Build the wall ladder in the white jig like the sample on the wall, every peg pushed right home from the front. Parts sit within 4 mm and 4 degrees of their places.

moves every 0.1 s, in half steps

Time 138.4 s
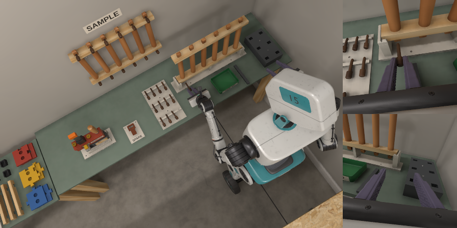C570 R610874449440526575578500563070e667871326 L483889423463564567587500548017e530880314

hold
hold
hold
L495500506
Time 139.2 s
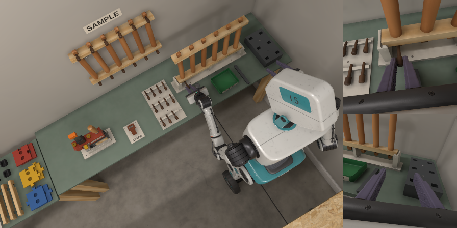C570 R610874449440526575578500563070e667871326 L481889427463565566587500549017e528879318

L488500519
L488500519
L486500522
L484500528
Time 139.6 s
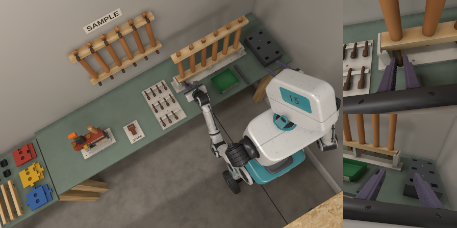C570 R610874449439526575578500563070e667871326 L478889431463566566587500548017e526878322

L481498531
L482498529
L487498523
L491498515
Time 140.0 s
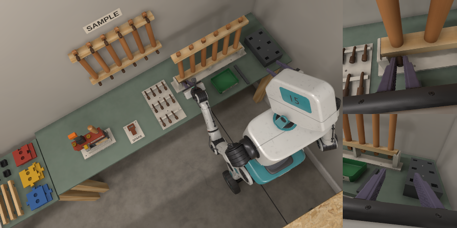C570 R610874449440526575578500563070e667871326 L476889435463566565587500549017e524876326

hold
hold
hold
L499498502
L501498498503498500510
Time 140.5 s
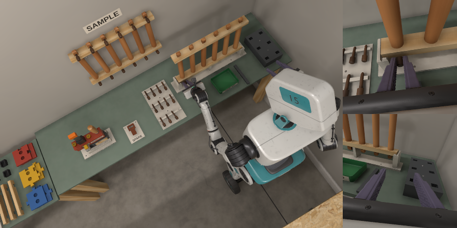C570 R610874449440526575578500563070e667871326 L476889435463566566587500549017e524876326

L502498497502500501508
L501498496502500501500
hold
L501500498
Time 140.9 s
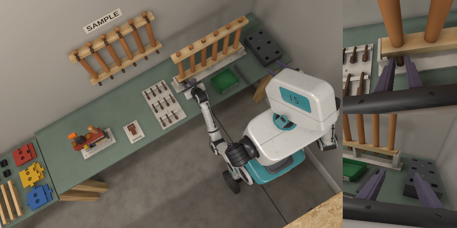C570 R610874449440526575578500563070e667871326 L476889435463565566587500549025e525876326

L507500488
L515500471500500500507
L521498443
L521500420500498500500
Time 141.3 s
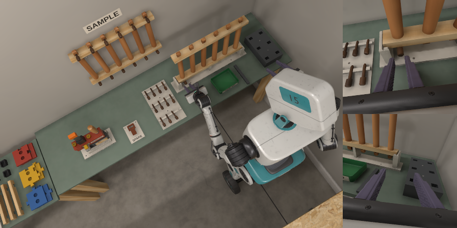C570 R610874449439526575578500563070e667871326 L479889428463565566587500549025e527879320

L502508406500496500500
L477514402500496500500
L464518399500494500500
L460520398500494500500
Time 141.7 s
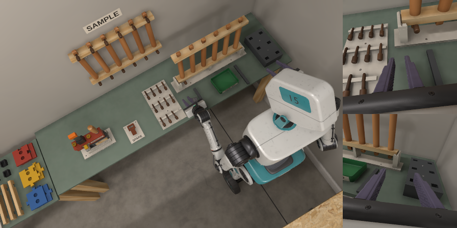C570 R610874449439526575578500563070e667871326 L475892404460565565585500553030e529881300

L460520398500494500500
L460518401500492500500e512488413
L462518405500492500500e515484418
L466516413500494500500e512480423
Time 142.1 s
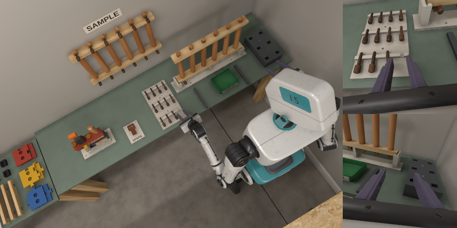C570 R610874449439526575578500563070e667871326 L467896382457565563582500557032e531879281

L475512435499496502500
L483508459
L492504481
hold
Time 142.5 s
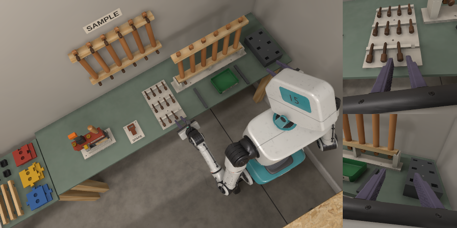C570 R610874449439526575578500563070e667871326 L464897374456564563582500557032e532876271

hold
L496506505
L493514509
L489520517
